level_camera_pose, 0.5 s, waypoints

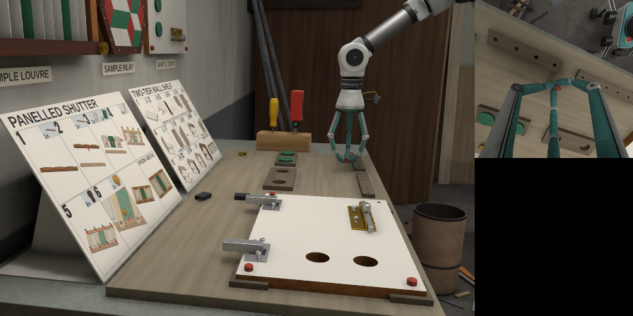R 323 305 1282, 0 100 0, -29 0 -96, 7, tips 0 -3 199, 12 5 199, -12 6 199. Base. Camera 360, 0 23 97, 100 -1 0
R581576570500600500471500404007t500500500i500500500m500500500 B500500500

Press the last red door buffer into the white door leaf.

R585575571499600500473500404000t500502499i495498498m506498498
